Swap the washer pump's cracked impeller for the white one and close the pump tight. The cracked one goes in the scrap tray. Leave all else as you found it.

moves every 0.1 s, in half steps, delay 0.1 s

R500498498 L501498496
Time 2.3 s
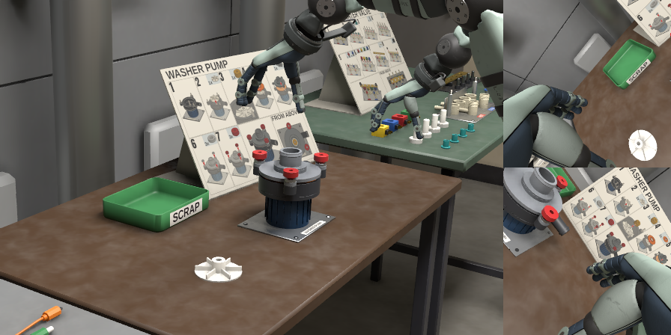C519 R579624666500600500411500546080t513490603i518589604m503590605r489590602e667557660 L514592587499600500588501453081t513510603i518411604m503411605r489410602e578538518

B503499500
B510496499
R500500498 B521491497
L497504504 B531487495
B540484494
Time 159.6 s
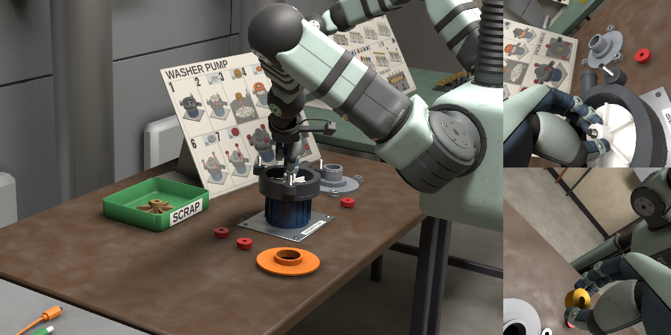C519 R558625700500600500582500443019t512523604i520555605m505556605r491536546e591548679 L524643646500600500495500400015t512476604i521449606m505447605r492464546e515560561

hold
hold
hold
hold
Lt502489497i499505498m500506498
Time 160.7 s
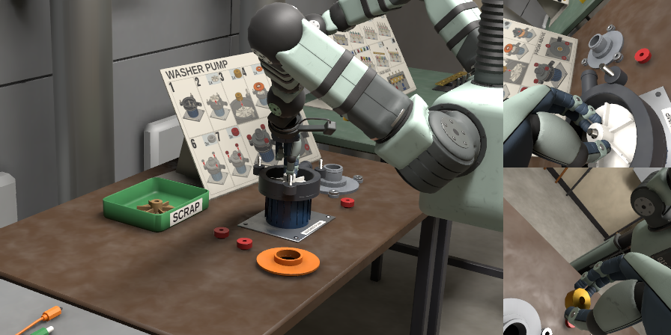C519 R558625700500600500582500443019t512523604i520555605m505556605r491536546e591548679 L524643646500600499496499400019t513478604i521447606m505445605r492464546e515560561

Lt500505500i499493500m500495500r500501502
Lt500504500m500496500r500501504
Lt500501500m500498500r500501504
Lr500501505
Lr500501505
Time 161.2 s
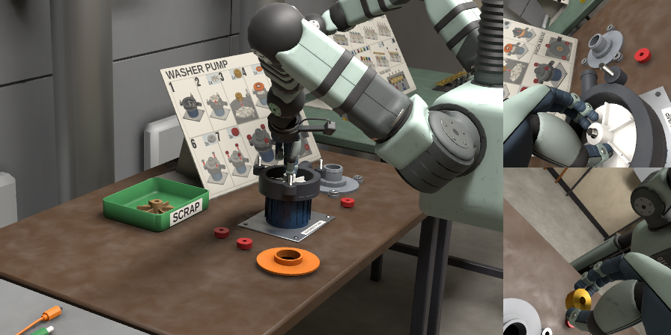C519 R558625700501600500582500443019t511523604i520555605m505557605r491536546e591548679 L524643646500600499496499400029t513482604i520441606m505440605r492465550e515560561

R501498496 Li500499500m500499500
R491500480t502512497 Lt500501500r500500503
R480502462 L502496500
R465502438 L500486498m500499500
R453504417 L500474498
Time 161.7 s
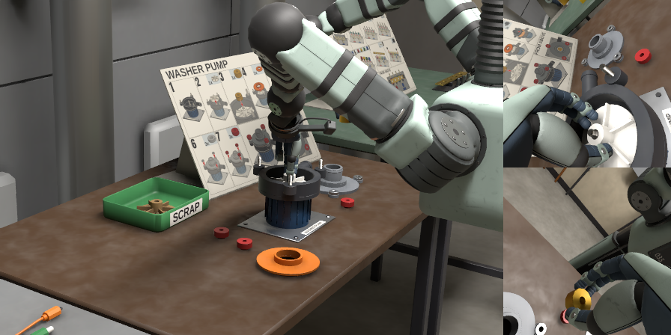C519 R553626693500600500582500443019t512523604i520555605m505556605r491536546e590548678 L524642646500600499495499400030t513482604i520439606m505439605r492466555e515559560

R446504406 L501448496t500504500i500496500m500496500
R445504404 L500426488502502500500t500508500i500492500m500493500
R445504404 L501436454500506500500t500510500i500490500m500490500
R445504404 L500464413500512500500t500512500i500489500m500489500
R443504402 L498486388500520500500t500509500i500491500m500491500
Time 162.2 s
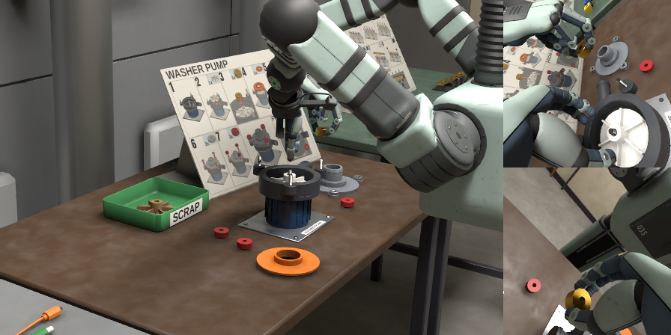C519 R540627670501600500582500443019t512523604i520555605m505556604r491536546e585551676 L524629640500600500493500400046t512490605i520431606m505431606r492466556e519554553

R443506402 L497498382500526500500
R446512406 L498514386500532500500e505548393
R451520415 L501528393498536500500e505556408
R466532444 L501550407498538500500
R488540476 L503572421500538500500
